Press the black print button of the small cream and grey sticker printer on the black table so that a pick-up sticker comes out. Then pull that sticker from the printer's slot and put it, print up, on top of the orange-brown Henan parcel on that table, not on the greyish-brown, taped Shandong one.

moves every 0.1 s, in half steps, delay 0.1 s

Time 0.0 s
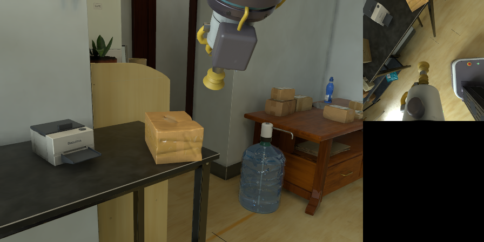C516 R508512337489582557599510506040e535481302

hold
R493502513498506506500
R481506529493514513500
R464510553488526521500
R451514574485536531500
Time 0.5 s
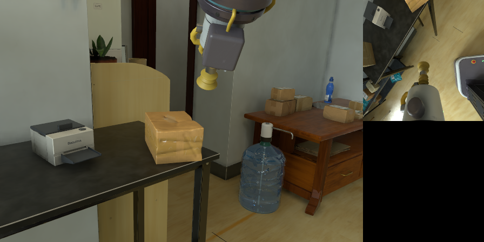C516 R504513343487583554598518495040e531482308

R443516588481542536500
R443518590480544538500
R440518591480544539500
R440518591482544540500
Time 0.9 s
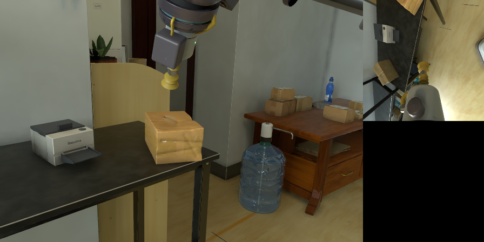C516 R490517364479586546581542458040e521482327

R442516592482544538500
R443516590480544538500
R442518592480544538500
R441518589480544538500
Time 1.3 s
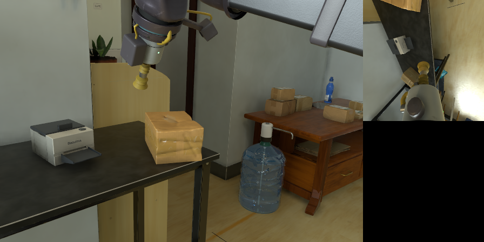C516 R479520381471586542554551433040e512485346

R441518589480544538500
R442516592482544538500
R443516590482544538500
R443516590480544538500
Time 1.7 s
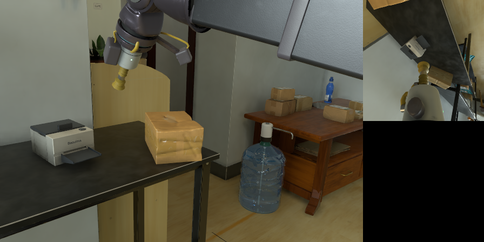C516 R466524399462583541516549414040e504489364

R441518589480544539500
R443518590482544538500
R451514578484538533500
R463512557487528525500
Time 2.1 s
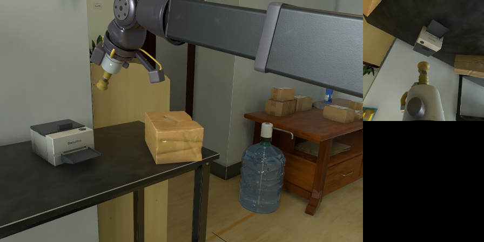C516 R454528417453577543477536409040e495494380

R480506533493516514500
R492500512498506506500
hold
R501500498500500500500
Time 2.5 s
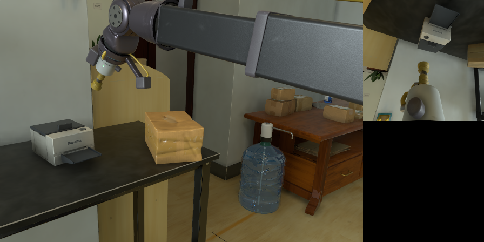C516 R451528421451576543468531410040e493495384

hold
R491514507
R478532520501500503500
R465552532503500503500
R459562537505500504500
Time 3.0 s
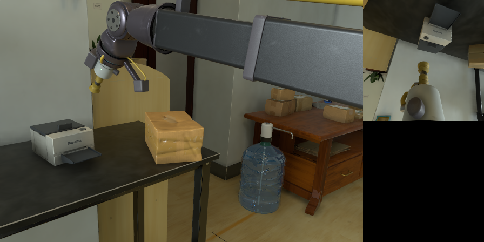C516 R448533424451575544468531411040e490501387

R458566536
R461570533503500503500
R469562527
R481544517
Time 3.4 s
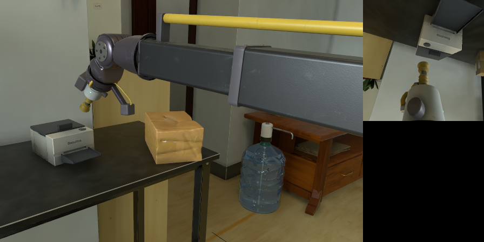C516 R440547431449573546467532411040e482514393

R490526509
hold
hold
hold
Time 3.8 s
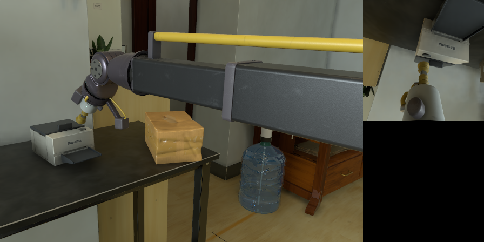C516 R437552433449573546467533411040e481517394

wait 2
R500502500
R497506501
R497510503
R499512504
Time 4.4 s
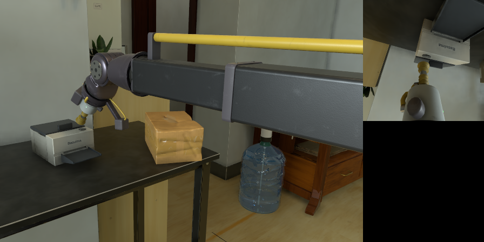C516 R437553433449573546467533411040e480518394

R499510502
R500510500
R501510498
R501510498
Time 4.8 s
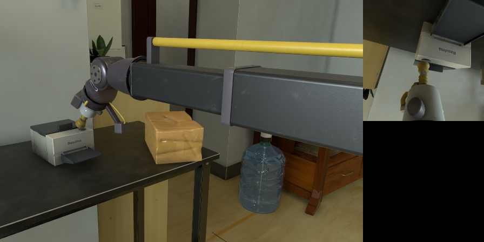C516 R437555433449573546467533411040e480520395

R500508500
R500508500
R500508500
R500500500
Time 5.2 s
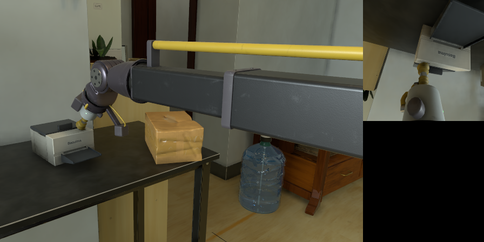C516 R437556433449573546467532411040e481521394

hold
hold
hold
hold
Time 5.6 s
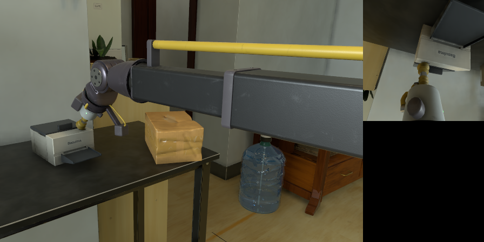C516 R437556433449573546467532411040e480521395

hold
R507484492490500492500
R513470481483500483500
R518474466477500475500
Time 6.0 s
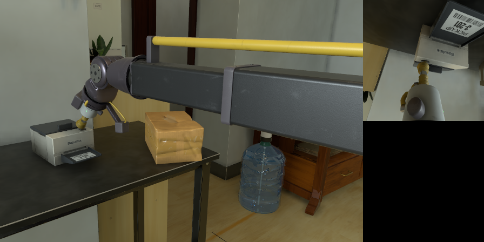C516 R439552431455580540469528409040e480516395

R520490456474500472500
R520504454474500472500
R520514456474500472500
R513524464474500472500
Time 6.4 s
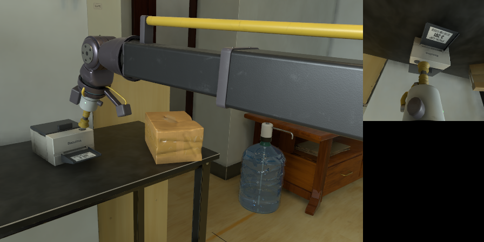C516 R443553422471592526474518405040e476510394

R507532473474500472500
R505540480472500471500
R503544484474500472500
R501540490477500475500
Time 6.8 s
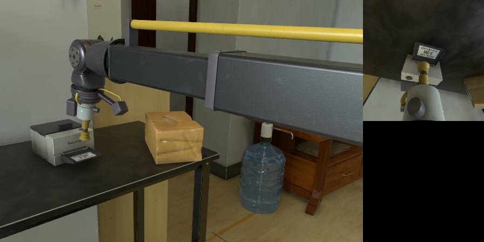C516 R444561418491599508476505403040e468513398

R501532492483500481500
R501518496491500490500
hold
hold
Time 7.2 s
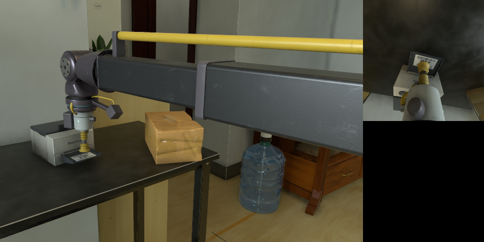C516 R444565417500600500476500403040e464517401

hold
R500502500
R499506497
R498510495501500498500
R498510495
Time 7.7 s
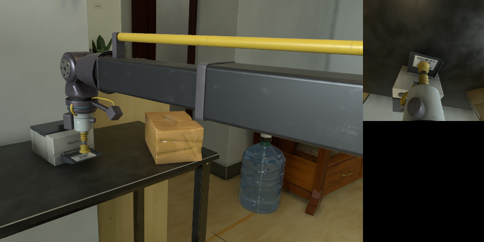C516 R444566416500600500476500403040e463518400

R499510497
R500510500
R502508501
R502508501
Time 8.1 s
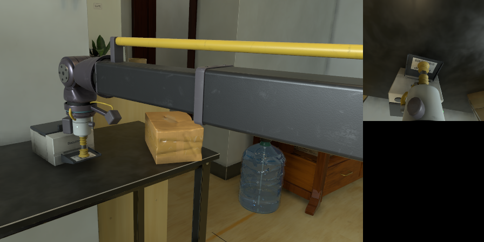C516 R444569416500600500476500403040e463520400

R500506500
hold
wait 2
R500500500500500500460
hold
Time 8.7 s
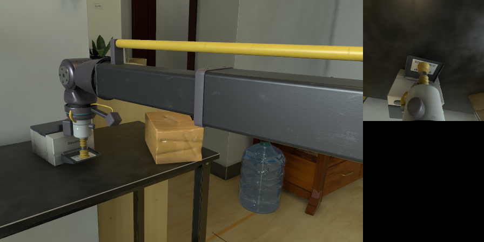C516 R444569416500600500476500403040e463521400

hold
hold
hold
hold
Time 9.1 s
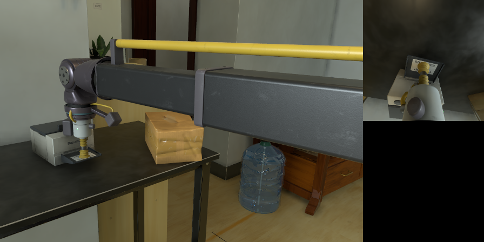C516 R444569416500600500476500403000e463521400

hold
hold
R500496500
R503488499
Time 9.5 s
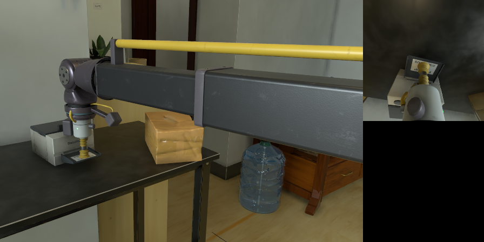C516 R444569416500600500476500403000e463521400

R511472493499498502500
R525456490
R547442506
R562432528
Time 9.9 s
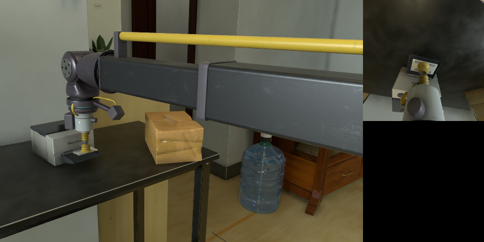C516 R447563415500600500477500403000e468513399

R573428545
R577434551
R582450555
R587466560
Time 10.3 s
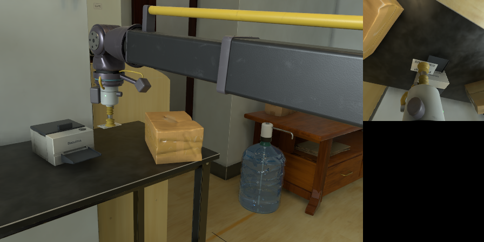C516 R465548426499600500477500403000e483502408

R592482564
R592498562
R592514562
R589522561
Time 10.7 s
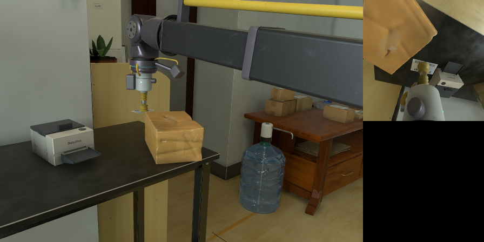C516 R481546438499600500477500403000e500500420

R570524548
R548520532
R524512515
hold
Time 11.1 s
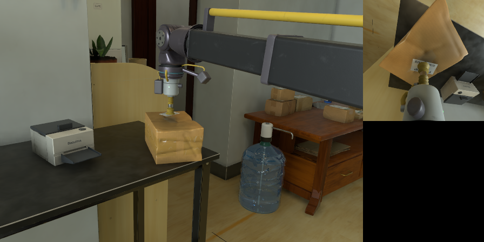C516 R494550447500600500477500403000e509504427

R500500500
hold
hold
R500500500500502500500
R500504500499502497500
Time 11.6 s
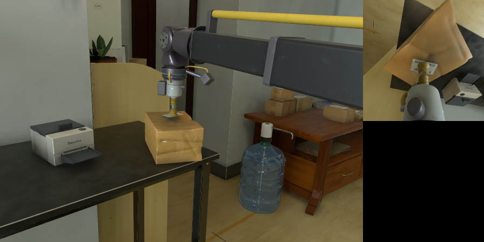C516 R495551447500600500477500403000e509504427

R500508500
R498510499500500500500
R500508500
R500508500
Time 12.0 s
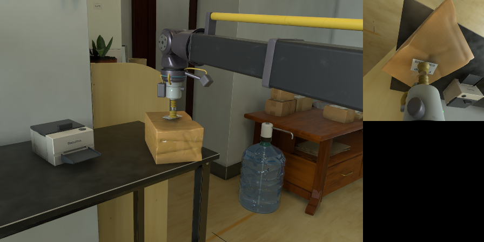C516 R495552447500600500476500403000e509506427

R500508500
R500506500
R500506500
R500500500
hold
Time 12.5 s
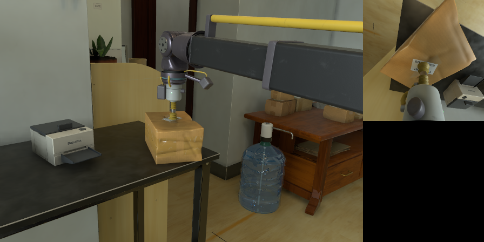C516 R495553447500600500476500403000e509507427

hold
hold
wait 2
R500500500500500500530
hold
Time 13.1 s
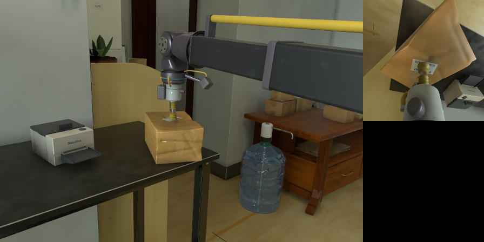C516 R495553447500600500476500403000e509507427

hold
hold
hold
hold
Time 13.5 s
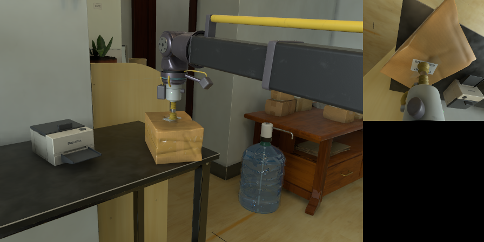C516 R495553447500600500476500403040e509507427

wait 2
R500498500
R500490500
R503480499504500501500
R506464494511500506500
R509452486519500513500
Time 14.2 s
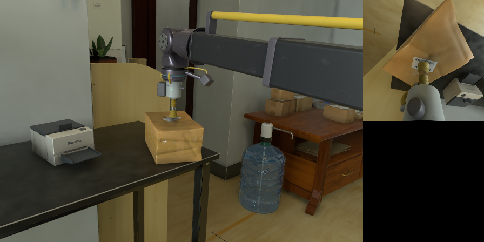C516 R495549447498600503476503403040e510503425

R514448479524500517500
R518452474527500518500
R521456469529500521500
R522456468529500521500
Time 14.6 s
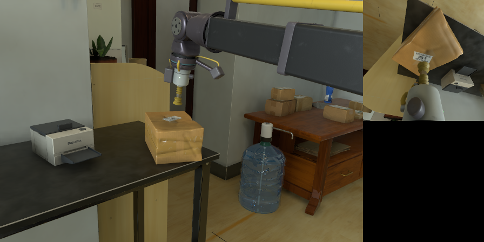C516 R498539442485597521475517405040e520496411

R523460466529500519500
R522460468529500519500
R523460466529500521500
R523462470527500518500
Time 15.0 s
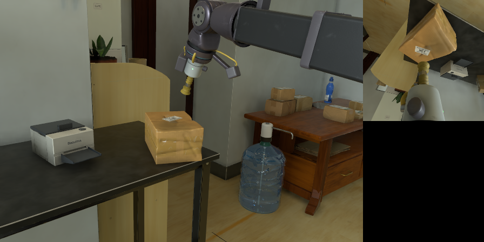C516 R503531435472587540471532410040e531493395

R518468474522500514500
R513476481515500512500
R505488491508500507500
hold
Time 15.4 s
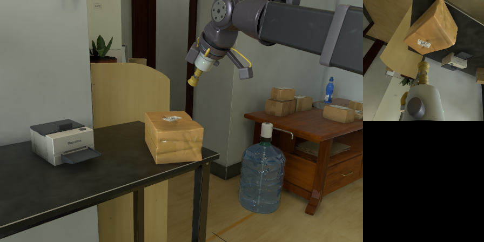C516 R506526431464579550468540414040e538492386

hold
hold
R503500499
hold
hold
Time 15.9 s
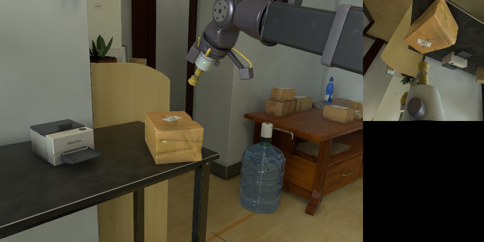C516 R506526431464579550468540414040e538492386

hold
hold
hold
hold
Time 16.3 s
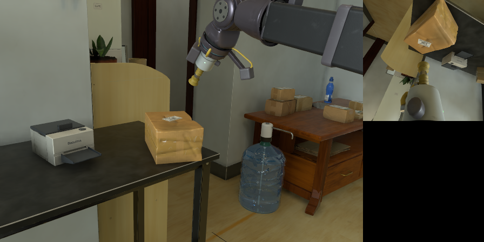C516 R506526431464579550468540414040e538492386

hold
hold
hold
hold
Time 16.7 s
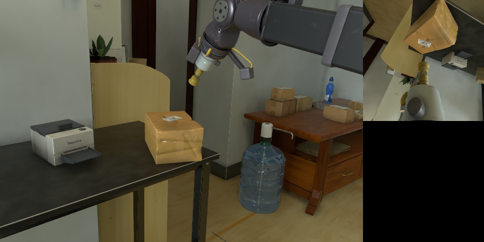C516 R506526431464579550468540414040e538492386

done
